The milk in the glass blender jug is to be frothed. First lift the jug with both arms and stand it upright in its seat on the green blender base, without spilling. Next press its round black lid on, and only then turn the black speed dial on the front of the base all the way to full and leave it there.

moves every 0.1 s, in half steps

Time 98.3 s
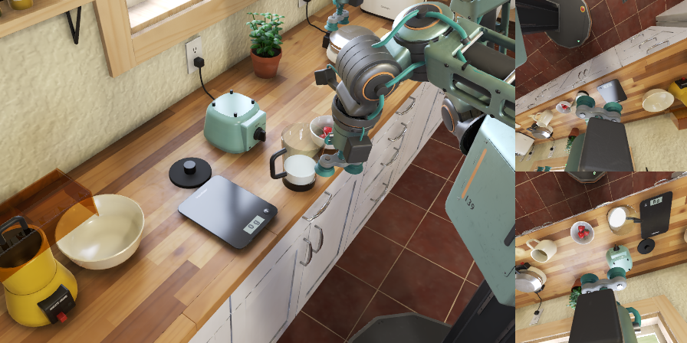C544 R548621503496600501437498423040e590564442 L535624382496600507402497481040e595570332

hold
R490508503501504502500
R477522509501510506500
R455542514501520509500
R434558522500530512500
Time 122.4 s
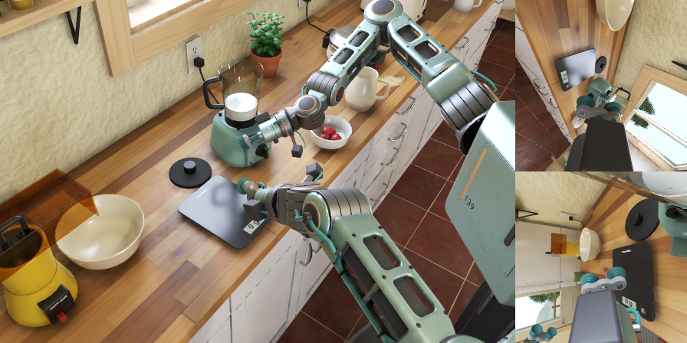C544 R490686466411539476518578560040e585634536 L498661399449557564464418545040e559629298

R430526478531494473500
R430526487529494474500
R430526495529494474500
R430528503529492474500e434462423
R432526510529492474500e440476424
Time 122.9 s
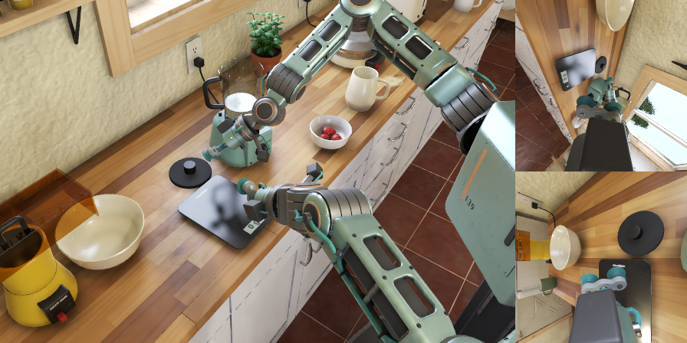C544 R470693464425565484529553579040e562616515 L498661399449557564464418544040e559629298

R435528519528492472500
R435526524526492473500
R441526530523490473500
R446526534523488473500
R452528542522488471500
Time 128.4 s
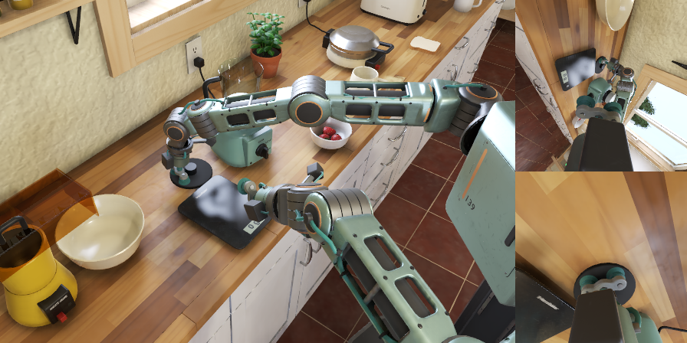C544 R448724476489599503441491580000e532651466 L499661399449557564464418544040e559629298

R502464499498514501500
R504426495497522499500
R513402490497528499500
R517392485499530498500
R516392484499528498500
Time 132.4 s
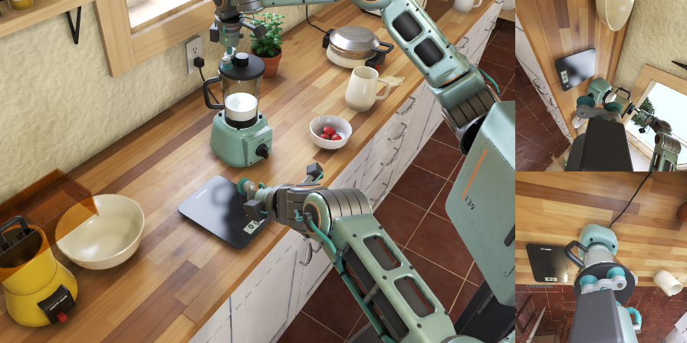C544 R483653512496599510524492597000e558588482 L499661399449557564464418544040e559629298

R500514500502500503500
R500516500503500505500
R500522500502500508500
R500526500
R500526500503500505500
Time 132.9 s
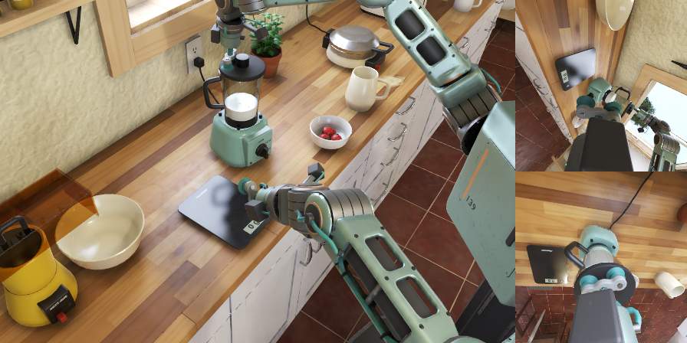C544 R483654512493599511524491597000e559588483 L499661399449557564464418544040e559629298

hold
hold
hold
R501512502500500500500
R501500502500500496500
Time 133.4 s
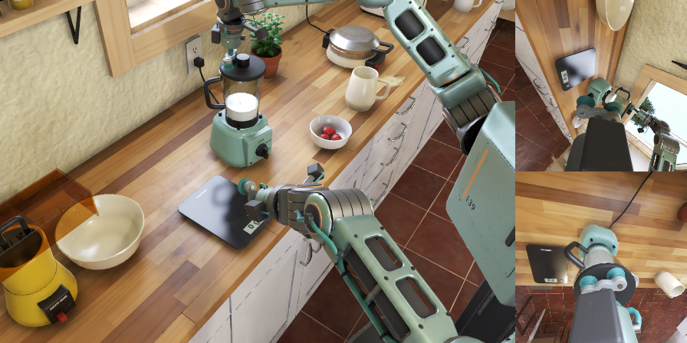C544 R483654512495599510524492597000e559588483 L499661399449557564464418544040e559629298

R500494500
R500490500
hold
hold
R501498502
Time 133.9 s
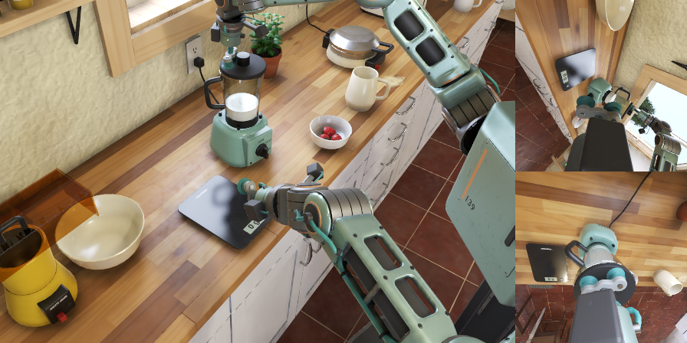C544 R483653512495599510524491597000e559588482 L499661399449557564464418544040e559629298

hold
R498496501
R496478498
R494458497
R496456498
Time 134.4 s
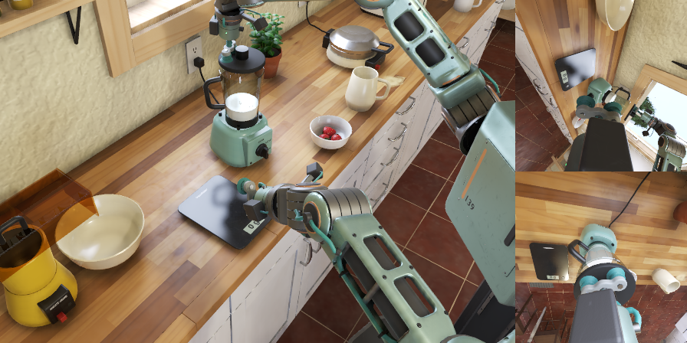C544 R482647512495599510524491597000e559587480 L499661399449557564464418544040e559629298

R497470499
R498502501
R499532503
R499540503
R501532502
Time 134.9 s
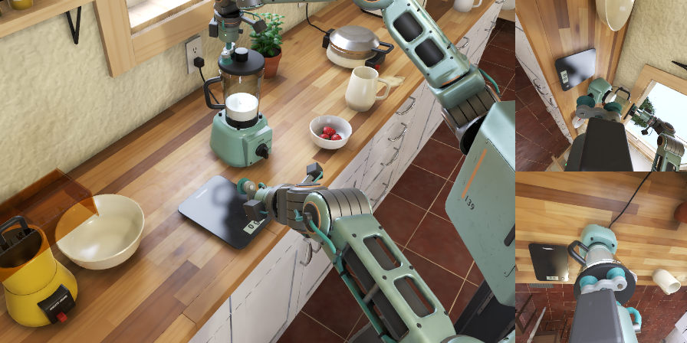C544 R482650512495599510524491597000e559588480 L498661399449557564464418545040e559629298

R502518499
hold
hold
hold
R498510501
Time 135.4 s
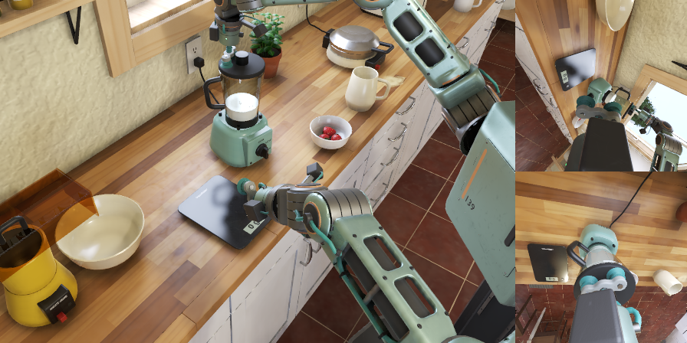C544 R482652512495599510524491597000e559588481 L499661399449557564464418544040e559629298

R498518501
R500520500501500502500
R500520500502500503500
R498526501503500505500
R498530501502500508500
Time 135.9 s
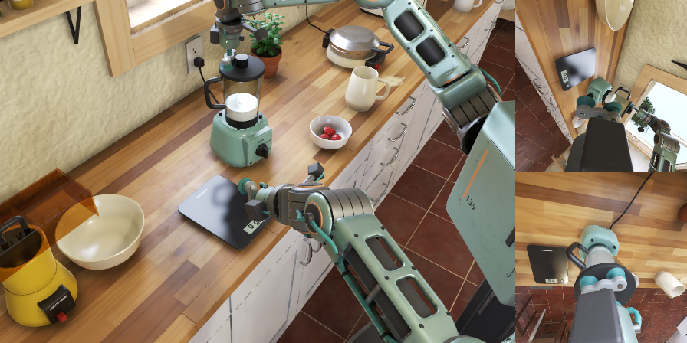C544 R483654512494599510524492597000e559588482 L499661399449557564464418544040e559629298

R497532499
hold
hold
hold
R498516501502500499500
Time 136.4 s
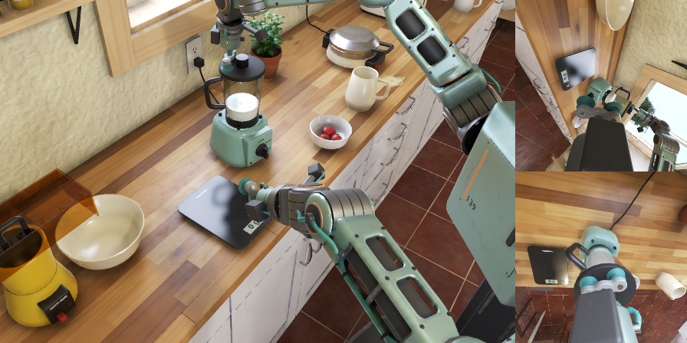C544 R483654512493599510524492597000e559588483 L499661399449557564464418544040e559629298

R499502503500500496500
R498496504
R496492505502500499500
R495490507
R495490507
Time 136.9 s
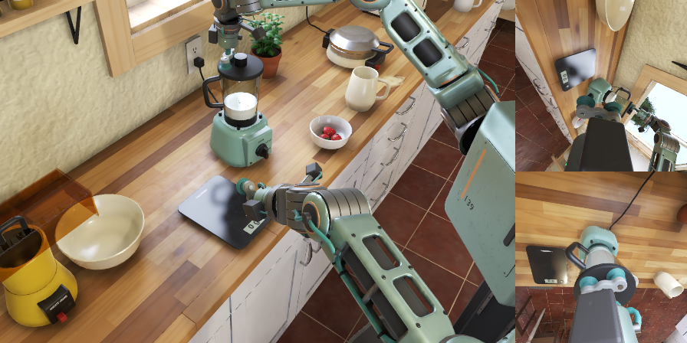C544 R481654513495599510524491597000e558589482 L498661399449558564464418545040e559629298

hold
hold
R502492499
hold
hold
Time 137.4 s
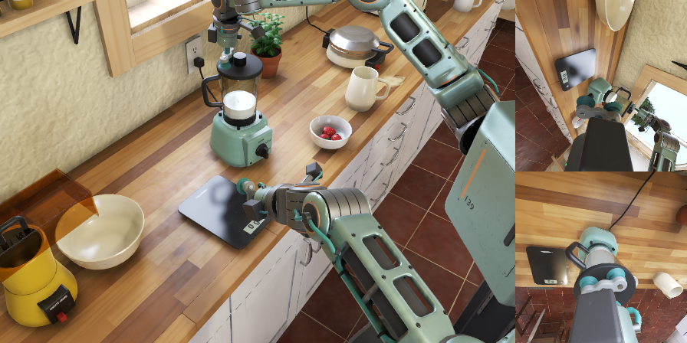C544 R481654513495599510524491597000e558589482 L498661399449557564464418545040e559629298

hold
hold
R502498499499500498530
R501502497
hold
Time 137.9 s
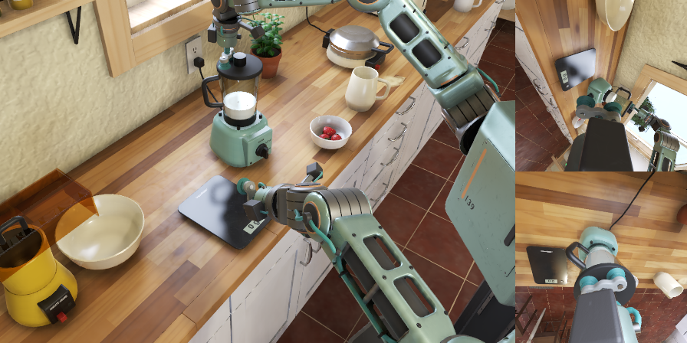C544 R481654513495599510524492597040e557590482 L499661399449557564464418544040e559629298

R501500497
R497486495503498505500
R493468488505494513500
R486444469508490521500
R483430447514486524500e537458483
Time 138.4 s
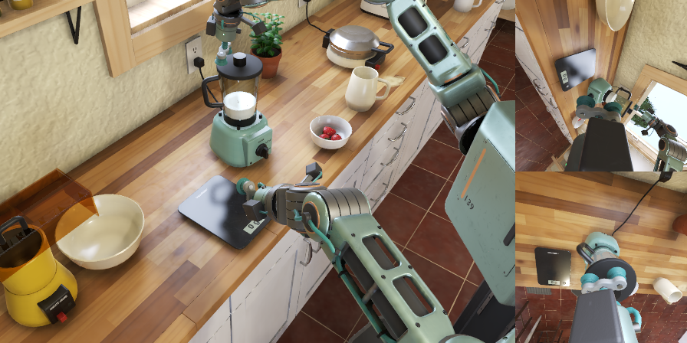C544 R479646509484598514520490597040e561585481 L498661399449557564464418545040e559629298

R488440431521486525500e540454472
R498462425525488523500e542454464
R516494428527488519500
R533522437529488513500
R548546447531490510500
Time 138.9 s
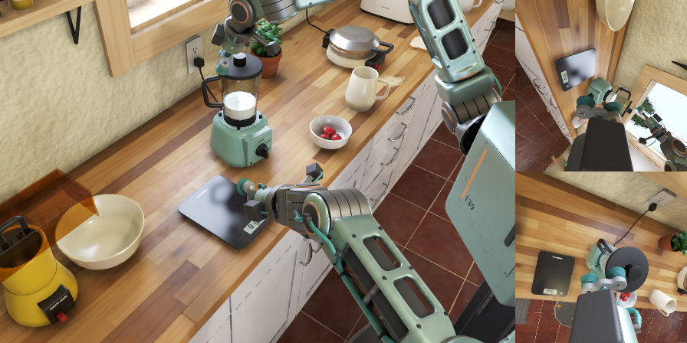C544 R482643491465587534512468594040e572574472 L498661399449557564464418544040e559629298

R557564455532490507500
R562574464531492505500
R561578469529492502500
R559580475528492500500
R560584479528492500500
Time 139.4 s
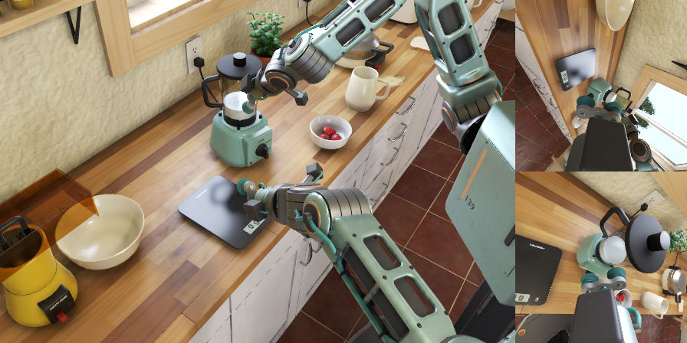C544 R498663482459574554507443582040e573571460 L499661399449557564464418545040e559629298

R560584484529492497500
R558584485529492497500
R555584484530492496500e441556419
R552582486534492494500
R545576490534492494500
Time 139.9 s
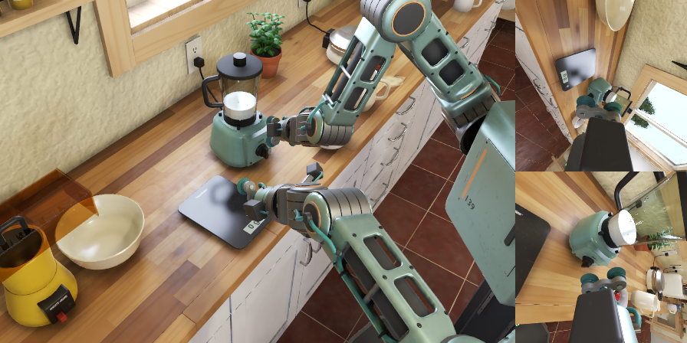C544 R512685478457557570499422563040e560583440 L499661399449557564464418545040e559629298

R537570492534492494500
R529560497534492492500e450598430
R522550501534490492500e453596455
R511538507533490493500e463586464
R503526510530492492500e477576460
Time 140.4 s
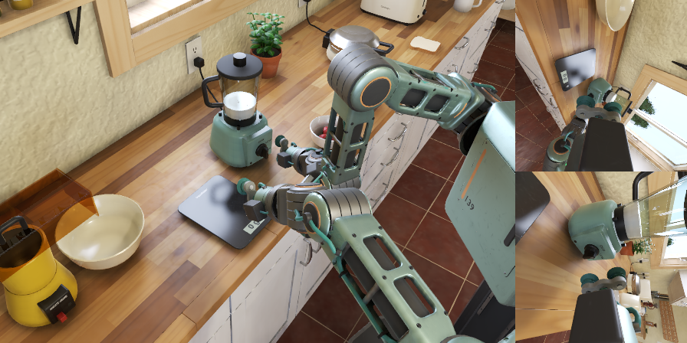C544 R518699478454538580488408537040e547608423 L498661399449557564464418545040e559629298

R500516507524494493500
R498508504516494495500
R499502503
hold
R501500502
